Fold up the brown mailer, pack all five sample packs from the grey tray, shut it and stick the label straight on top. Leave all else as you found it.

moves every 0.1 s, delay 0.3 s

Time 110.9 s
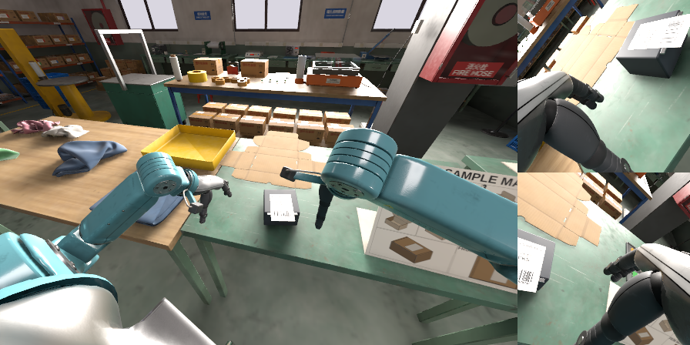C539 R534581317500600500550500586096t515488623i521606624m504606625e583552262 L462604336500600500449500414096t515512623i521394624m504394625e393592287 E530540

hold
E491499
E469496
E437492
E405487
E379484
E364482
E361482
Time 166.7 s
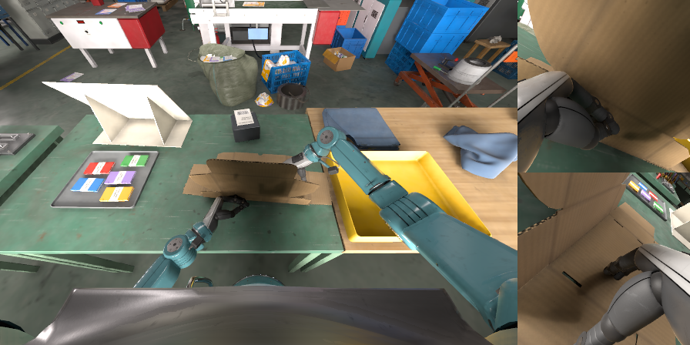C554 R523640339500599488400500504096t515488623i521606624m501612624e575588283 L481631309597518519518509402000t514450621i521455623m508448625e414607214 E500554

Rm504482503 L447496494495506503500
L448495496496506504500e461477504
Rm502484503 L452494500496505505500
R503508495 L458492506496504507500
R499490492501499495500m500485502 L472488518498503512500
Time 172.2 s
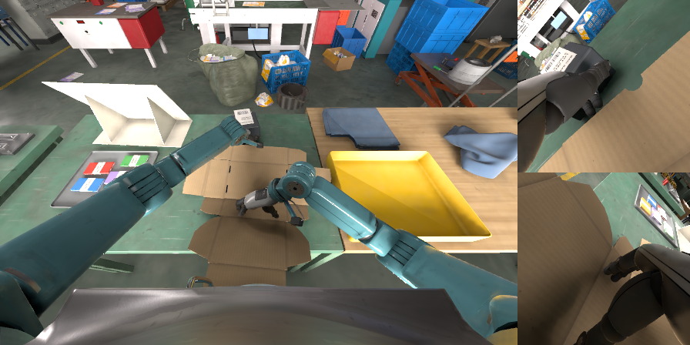C554 R494635305504600499401504512096t515488623i521606624m504606625e574601267 L480637376500600500491500400000t565404579i523419605m505416611e433578295 E500554

hold
hold
hold
hold
hold
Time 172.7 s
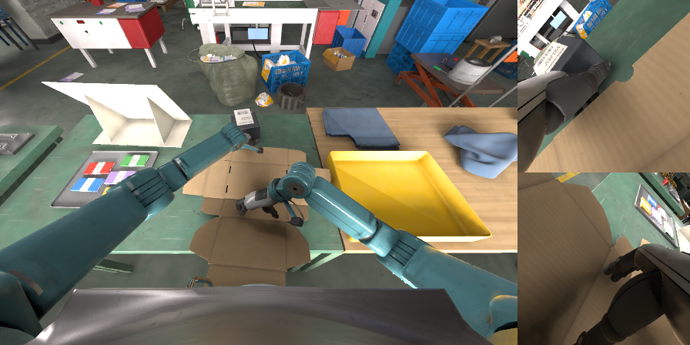C554 R494635305504600499401504512096t515488623i521606624m504606625e574601267 L480641375500600500491500400000t565404579i523419605m505416611e433580294 E500554

hold
hold
hold
hold
hold
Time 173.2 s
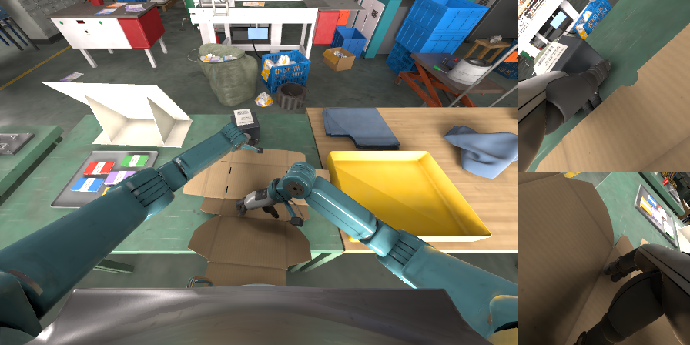C554 R494635305504600499401504512096t515488623i521606624m504606625e574601267 L480641375500600500491500400000t565404579i523419605m505416611e433580294 E500554

hold
R500503500
R500506500
R500505500
hold
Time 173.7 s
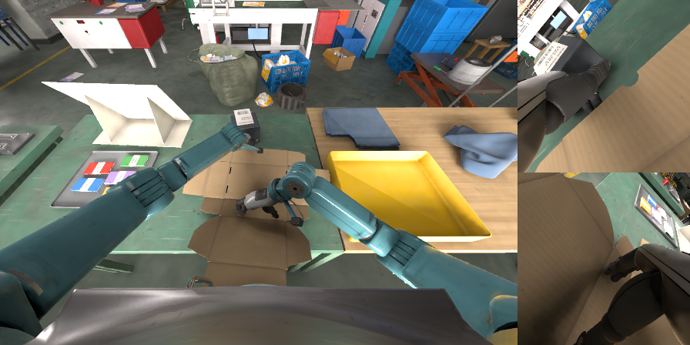C554 R494635305504600499401504512096t515488623i521606624m504606625e574601267 L480641375500600500491500400000t565404579i523419605m505416611e433580294 E500554

hold
L498496490
L496492480
R500500499 L495493477e475508491
L497497479
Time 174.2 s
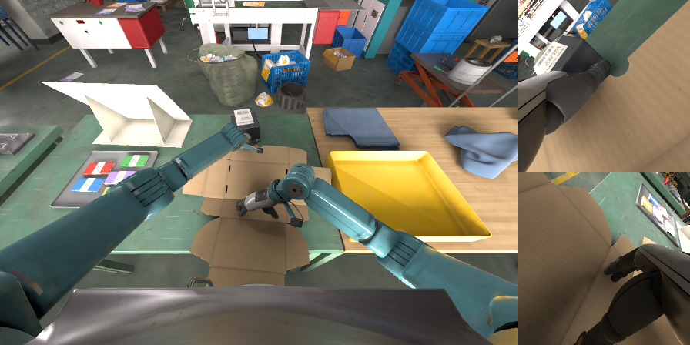C554 R494637305504600499401504512096t515488623i521606624m504606625e574601266 L480640375500600500491500400000t565404579i523419605m505416611e433580294 E500554

L498504488
R501497501 L499508497
R503481506 L500506501
R507467513
R514474521
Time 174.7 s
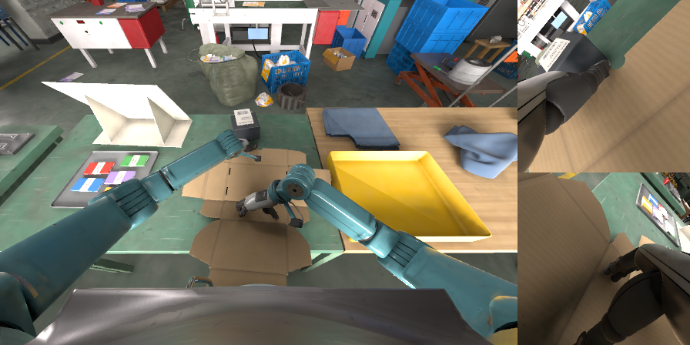C554 R494636305504600499401504512096t515488623i521606624m504606625e574601266 L478639366500600500491500400000t565404579i523419605m505416611e424585290 E500554

R520490527 L500500500
R525503532
R528510534
R526516532
R523520528
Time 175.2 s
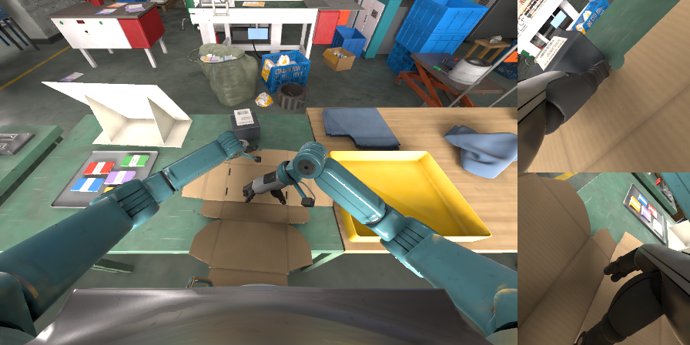C554 R501627315504600499401504512096t515488623i521606624m504606625e576597272 L479640366500600500491500400000t565404579i523419605m505416611e424585290 E500554

R515522520
R509523512
R504522505
R502520501 L500498498
R502516499 L500486491
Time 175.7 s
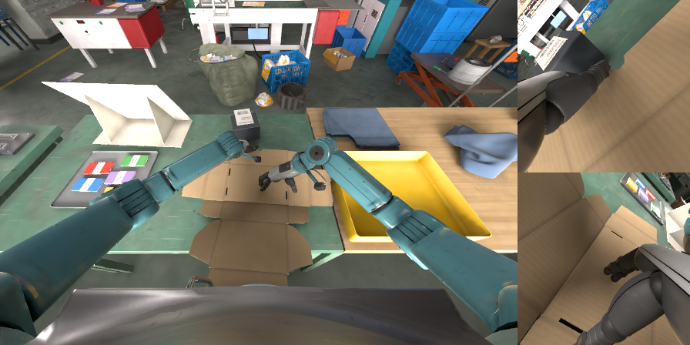C554 R512636329504600499401504512096t515488623i521606624m504606625e579593275 L479640366500600500491500400000t565404579i523419605m505416611e424585290 E500554

L499475482
Rm497499502 L498474473i499502498
L498481468i499503498
Rm497499503 L497490465i500504498e480506488
R501509499m496498503 L497501463i500505498e481507485
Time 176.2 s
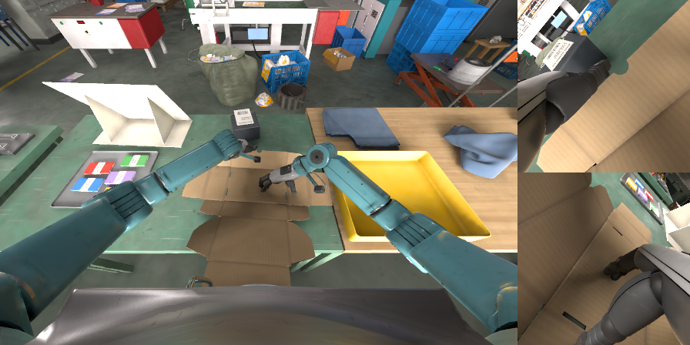C554 R512640331500600501401500511096t515488623i521606624m506607624e579595274 L478634360500600500491500400000t565404579i523417606m505416611e421585289 E500554

L497511464i500505498
L498516471i500505498
Rm496499502 L500503498i500505499
Rm496499502 L500484526m500502500
L494470535
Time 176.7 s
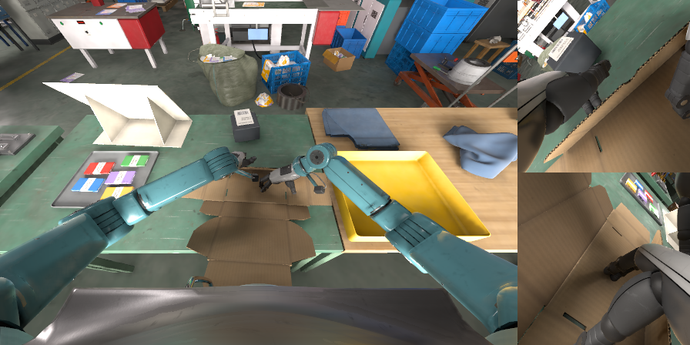C554 R512640331500600501401500511096t515488623i521606624m505606625e579595274 L477633342500600501491501400000t565404579i523419604m505414611e411589282 E500554

Rm496499501 L485465530i500501501
L478469525501503499500i500499501
Rm495499501 L475478522502506499500i500497501
R502510500 L473491518503511499500e474487498
L471501515505515499500e469489492
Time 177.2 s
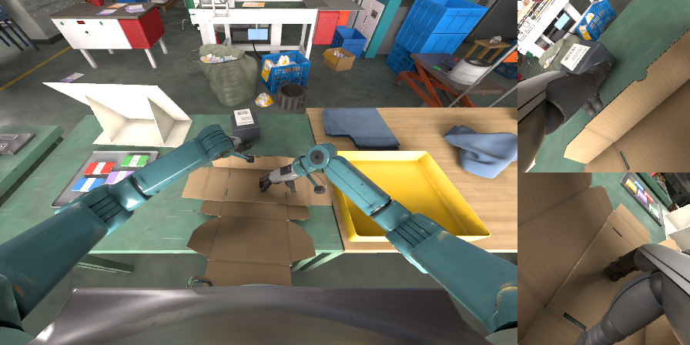C554 R512640331500600501401499511096t515488623i521606624m505606626e578595274 L473621353500600500491500400000t565404579i523423604m505416611e411585287 E500554

L469506513505517498500
L470507513505517498500
L470506513505517498500
L472506512504515498500
Rm496499501 L482503509503509499500
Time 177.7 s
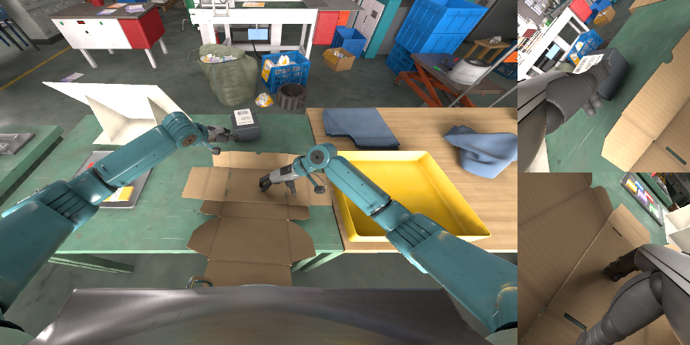C554 R512640331500600501401499511096t515488623i521606624m504606625e579595274 L457618362503600507466508406000t565404579i523420605m505416611e397578285 E500554

L493502504
hold
hold
hold
hold
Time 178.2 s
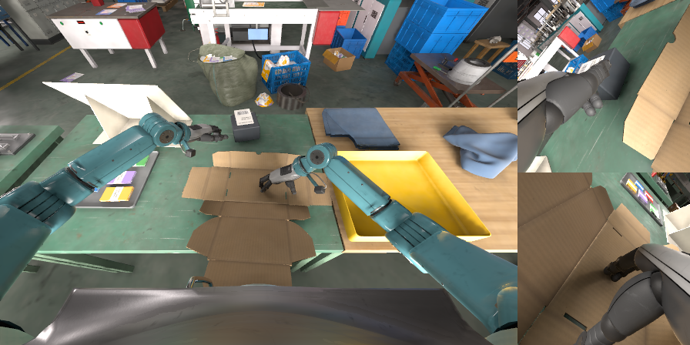C554 R512640331500600501401500511096t515488623i521606624m504607625e579595274 L448620366507599512450514414000t565404579i523420605m505416611e390574281 E500554

L501501502
L501502502
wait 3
Rm495499502 Lt502502502i500499503
Lt511518512i500494511m500497503
Lt508548531i499481517m500490509
Lt483576541i498478515m499483512
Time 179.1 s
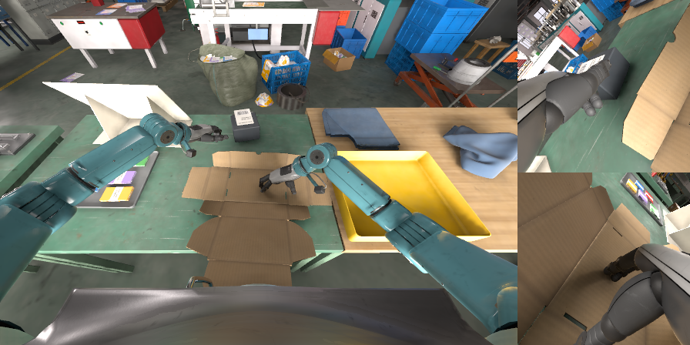C554 R512640331500600501401500511096t515488623i521606624m504607625e579595274 L448620366507599512451514414000t565404579i523420605m505416611e390575282 E500554

Lt445584533i498483507m499483509
Lt448562515i499492501m499491504
Rm496499501 Lt466534501i500499501m500496502
Lt485515497m500498501
Lt492507498
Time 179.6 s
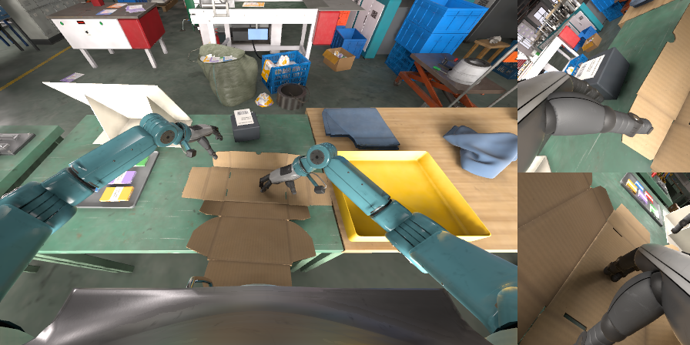C554 R512640331500600501401500511096t515488623i521606624m504606626e579595274 L448620366507599512451514414077t541488626i521394624m504397624e390575282 E500554

hold
L498501502501504499500t498493501i500504501m500505500
L496501504502509497500t499492501i500504500
Rm496499501 L494501505503513496500t500493501i500503500m500505500
L494500506504515496500t500495500i500499499m500505500
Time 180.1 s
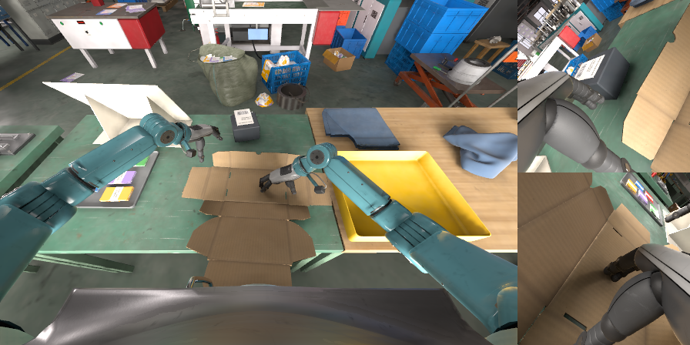C554 R512640331500600501401500511096t515488623i521606624m504606625e579595274 L448620366507599512450514415096t516511623i521397625m504394625e390575282 E500554

L494500506504515496500t500496500m500505500
L494500506504514496500t500496500i500496498m500505500
L494500506504514496500t500496500i500491498m500505500
L494501506504515496500t500496500m500505500
L494501506504515496500t500496500m500505500
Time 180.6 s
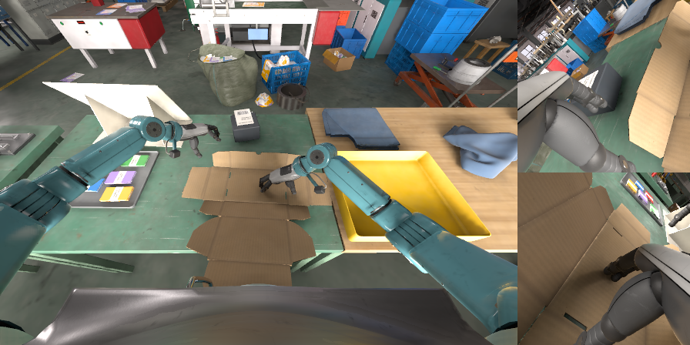C554 R512640331500600501401500511096t515488623i521606624m504607625e579595274 L446620368517597516432523431081t516500625i521405627m504403625e388573281 E500554

L495501506503514496500t500496500m500505500
L496500505503511497500t500496500m500505500
Lt500496500m500505500
L502507501t500496500m500505500
L506519501500500500500m500505500
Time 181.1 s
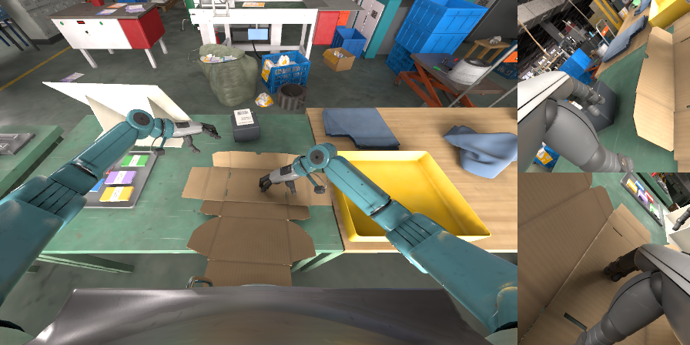C554 R512640331500600501401500511096t515488623i521606624m504607625e579595274 L443619371529594516419533452076t516495625i521398626m504410625e394575285 E500554

Rm496499502 L508528501t499497500m500505500
L509530501t499497500m500505500
L508523491t500497500m500505500
L507511473t500497500m500505500e478509477
L507502460t500497500m500505500
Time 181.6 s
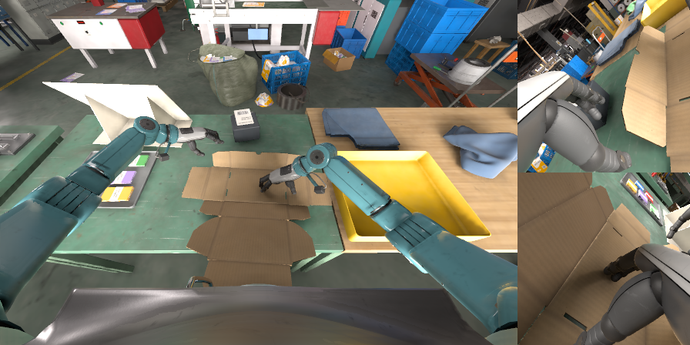C554 R512640331500600501401500511096t515488623i521606624m504606625e579595274 L446627371530594517418535455067t515490625i521398625m504418625e398577286 E500554

L511498457t500497500m500505500
L520498462m500505500
L530497471t500497500m500505500
Rm496500501 L538498484m500505500
L543501498t500497500m501500500
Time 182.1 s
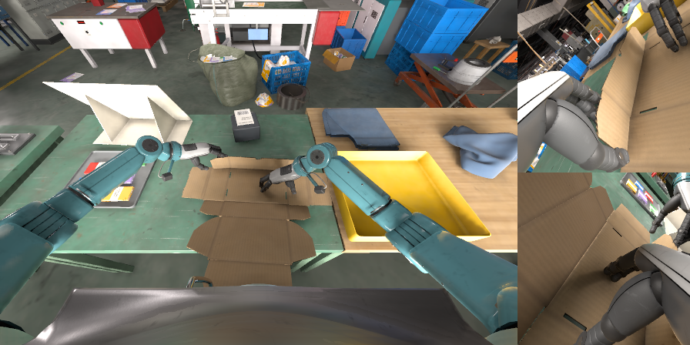C554 R512640331500600501401500511096t515488623i521606624m504606626e579595274 L451631354530594517418534455059t515486625i520397625m504426625e389581275 E500554

L542505512t500497500m500499500
L537510523t500497500m500498500
Rm496499501 L519503517t500497500
L491486498t500497500e487490499
L467477490t500497500
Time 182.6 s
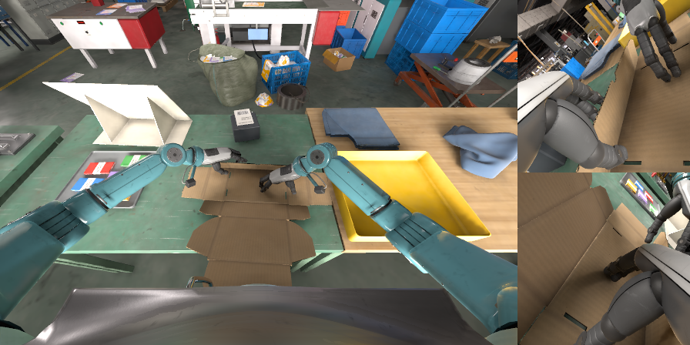C554 R512640331500600501401500511096t515488623i521606624m504607626e579595274 L471631351530594517418535455054t515482625i521398625m504428625e393583276 E500554

L455482496500501500500t500497500
Rm496499501 L453486499500503499500t500497500
L454483493500506497500t500497500
Rm496499501 L465484491501506497500t500497500
L484492496t500497500
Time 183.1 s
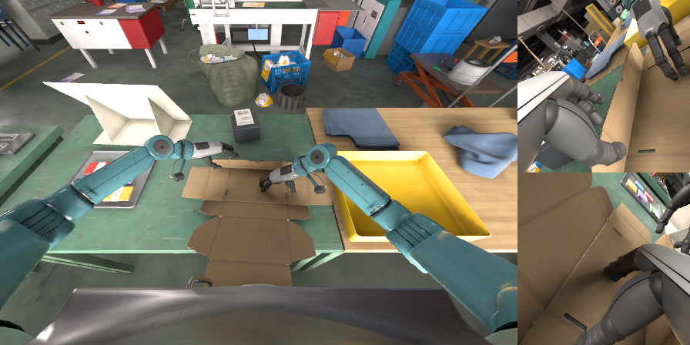C554 R512640331500600501401500511096t515488623i521606624m504607625e579595274 L460624351530594517417535456051t515478625i521398625m504426626e388580276 E500554

L497499501t500497500
Lt500497500
Lt500497500
Rm497498501 Lt500497500
L500501501t499497500
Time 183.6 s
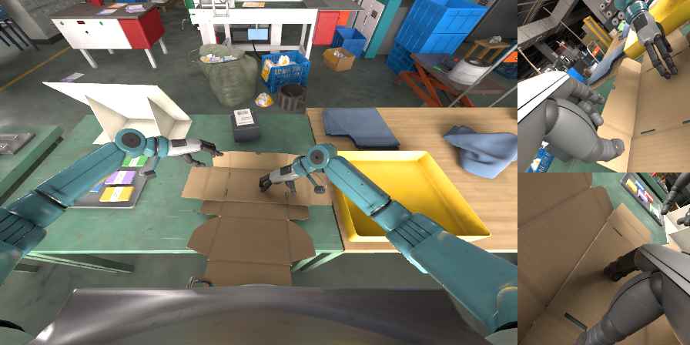C554 R512640331500600501401500511096t515488623i521606624m504607625e578595274 L448618348534593516416538461046t516474625i521398625m504427625e381576270 E500554

Lt499497500
Lt500497500
hold
Lt500498500
Rm497498502 Lt500497500
Lt500497500
Lt500497500
Lt500497500
Lt500497500
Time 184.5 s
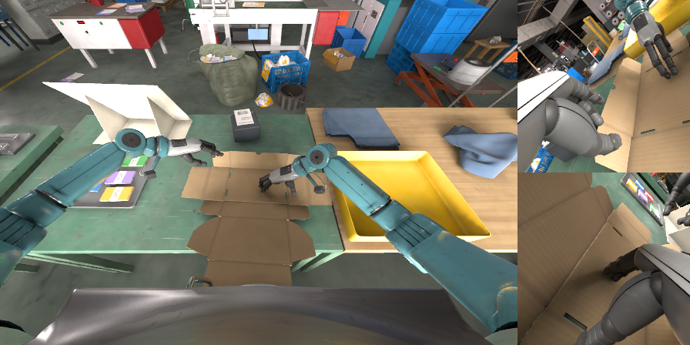C554 R512640331500600501401500511096t515488623i521606624m504607625e579595274 L448618348534593516416537461039t515466625i521398625m504427625e381576270 E500554

Lt500497500
Lt500497500
Rm497498502 Lt500497500
Lt500497500
Lt500497500
Lt501489496i500506502m500504499
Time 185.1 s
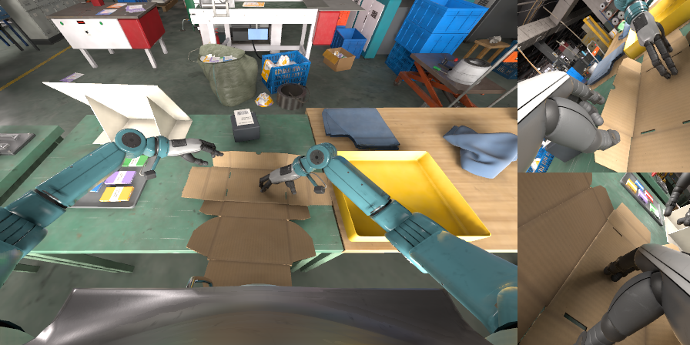C554 R512640331500600501401500511096t515488623i521606624m504607625e579595274 L448618348534593516416537461034t516461625i521398625m504427625e381576270 E500554

Lt499498500i500501500m500503500
Lt499500500i500502499m500505500
Lm500504501
Lm500505500
Li501496498m500505500
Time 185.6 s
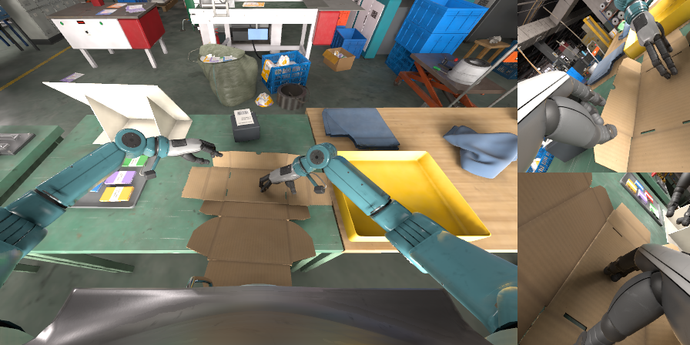C554 R512640331500600501401500511096t515488623i521606624m504606625e579595274 L448618348534593516416537461022t516453623i521402627m504430625e381576270 E500554

Lm500506499
Rm496498502 Lt500502500i501491498m500505500
Lm500505500
Lm500505500
Li500496499m500505500
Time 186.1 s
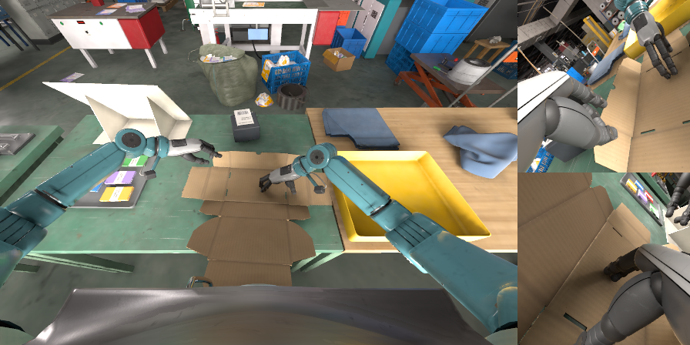C554 R512640331500600501401500511096t515488623i521606624m504606625e579595274 L448618348534593516416537461020t515456624i521405627m504437625e381576270 E500554

Lt500501500m500505500
Lm500505500
Lt501498499i500501500m500501499
L500501502t502483493i499512503m500505497
L496502517500499500500t500500501i500503500m500502500
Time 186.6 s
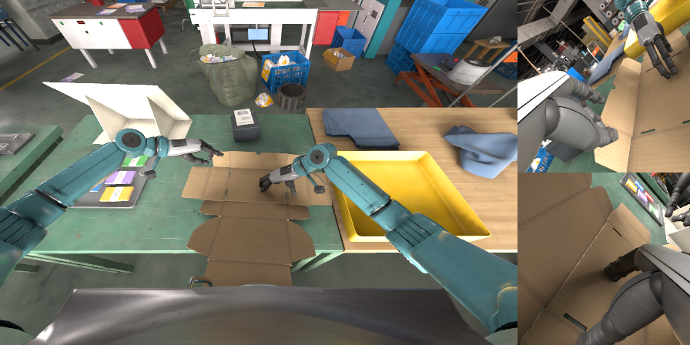C554 R512640331500600501401500511096t515488623i521606624m504606626e579595274 L448618348534593516416537461023t515458624i521397625m504445625e381576270 E500554

L491503538499497501500t499503502i500503500m500502501
Rm497498501 L488503552499495502500t499506503
L487504554499495503500i500502499
L491503538i500503499
L496501516500498501500i500503500
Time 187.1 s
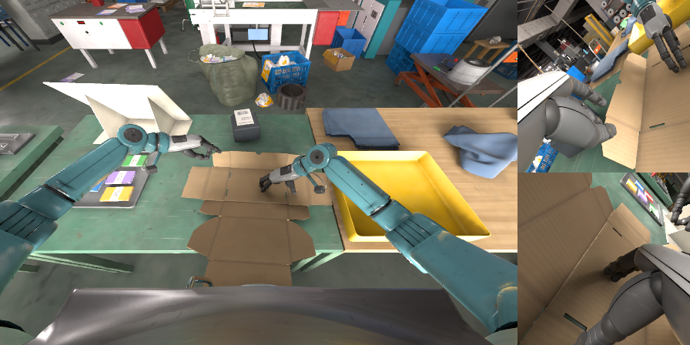C554 R512640331500600501401500511096t515488623i521606624m504606626e579595274 L446619356533593516416537459014t516455623i521403626m504449625e385577275 E500554

L498501504500499501500i500505500
Li500506500
Lt499502500
Li500505500
L500501501i500506500
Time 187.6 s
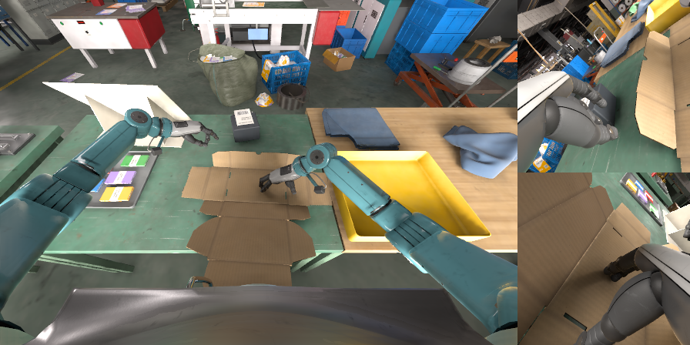C554 R512640331500600501401500511096t515488623i521606624m504607625e579595274 L443619371530594516418534455013t516456624i521407626m504449625e396575286 E500554

hold
Li500505500
Li500505500
Li500505500
Lt500506500i500513500m500493500
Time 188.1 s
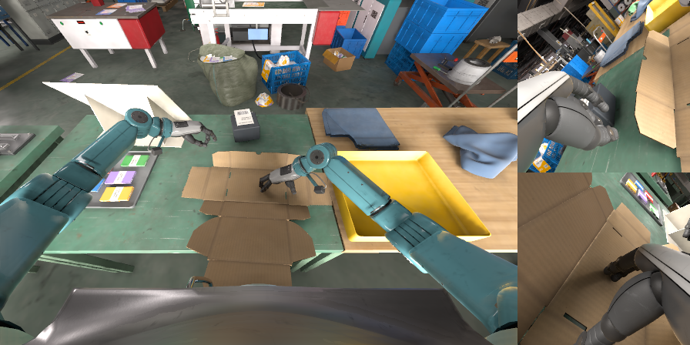C554 R512640331500600501401500511096t515488623i521606624m504607625e579595274 L443620371530594516418534455010t515458624i521417625m504449625e396575286 E500554

Lt500515500i500513500m500486500
Lt500520500i500504500m500485500
Lt500521500i500493500m500484500
Lt500520500i500486500m500479500
Lt500519500i500483500m500478500
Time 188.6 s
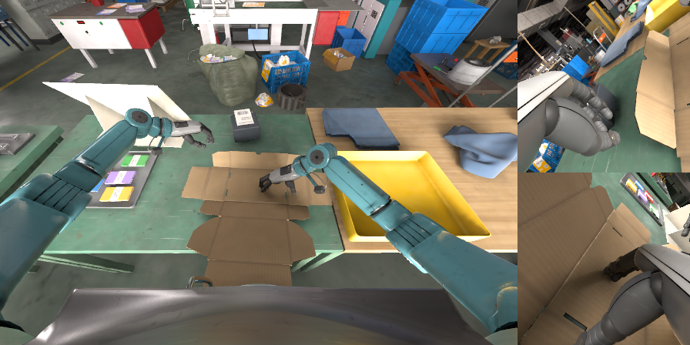C554 R512640331500600501401500511096t515488623i521606624m504607625e579595274 L443619371530594517418534455016t515467624i521431625m504440625e396575286 E500554

Lm500484500
hold
hold
hold
hold
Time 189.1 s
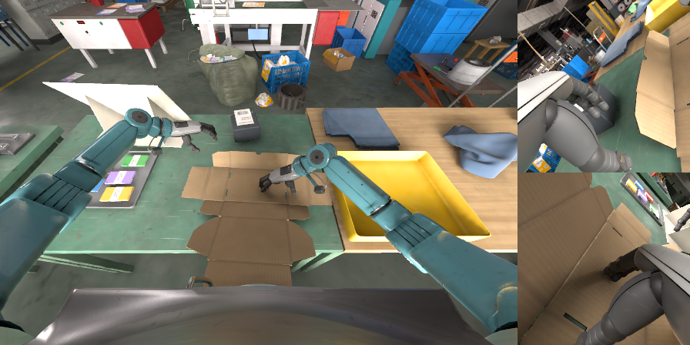C554 R512640331500600501401500511096t515488623i521606624m504606625e579595274 L443619371530594517418534455067t515494625i521412626m504412625e396575286 E500554

hold
Lt500495500i500504500m500505500
hold
Lt500495500i500505500m500505500
Lt500496500i500505500m500505500
Lt500496500i500505500m500505500
Lt500496500i500505500m500505500
Lt500496500i500505500m500505500
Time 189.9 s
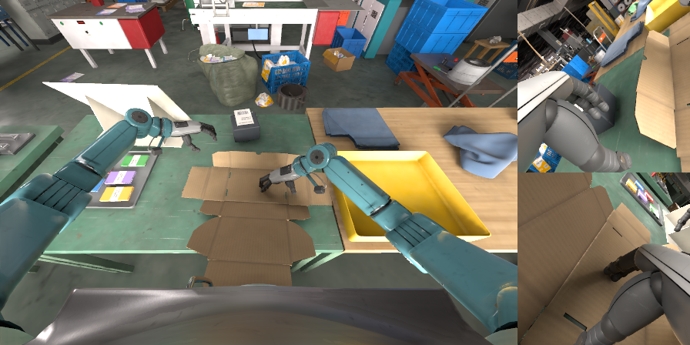C554 R512640331500600501401500511096t515488623i521606624m504606625e579595274 L443619371530594517418534455060t515491624i521416625m504416625e396575286 E500554

Lt500496500i500505500m500505500
Lt500496500i500505500m500505500
Lt500496500i500505500m500505500
Lt500496500i500505500m500505500
Lt500496500i500505500m500505500
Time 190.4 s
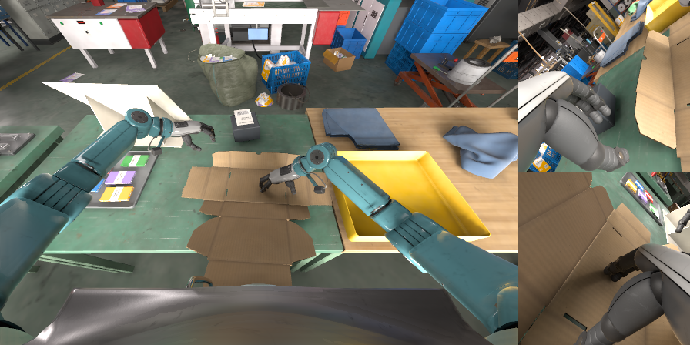C554 R512640331500600501401500511096t515488623i521606624m504607625e579595274 L443619371530594517418534455046t515485624i521424626m504424625e396575286 E500554

Lt500496500i500505500m500505500
Lt500495500i500505500m500505500
Lt500495500i500505500m500505500
Lt500495500i500506500m500505500
Lt500495500i500506500m500505500
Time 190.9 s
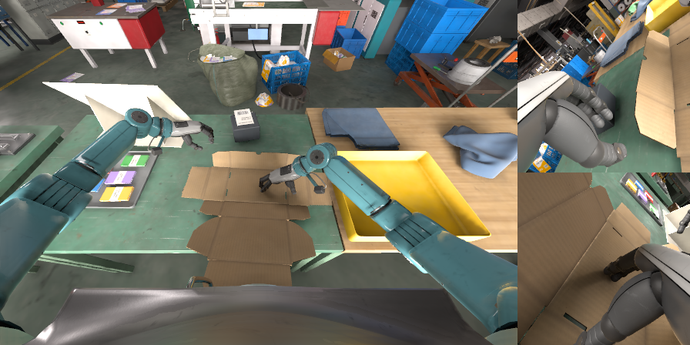C554 R512640331500600501401500511096t515488623i521606624m504607625e579595274 L443619371530594517418534455033t515479625i521431626m504432625e396575286 E500554

Lt500495500i500506500m500505500
Lt500495500i500506500m500505500
Lt500495500i500506500m500505500
Lt499495500i500506500m500505500
Lt499495500i500506500m500505500
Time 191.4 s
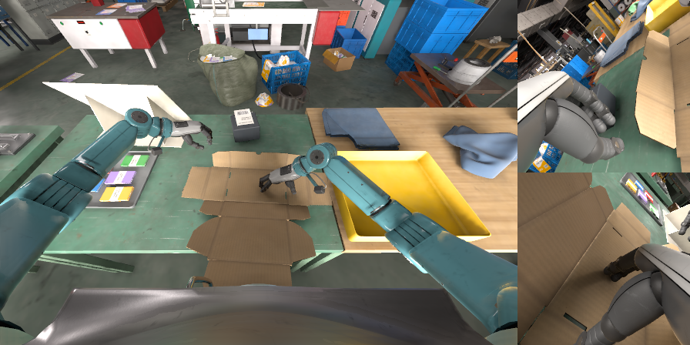C554 R512640331500600501401500511096t515488623i521606624m504607625e579595274 L443619371530594517418534455017t516472625i521440626m504440625e396575286 E500554

Lt500494500i500505500m500506500
Rm496497501 Lt500494500
Lt500494500
Lt500494500
Lt500496499i500503499m500501499
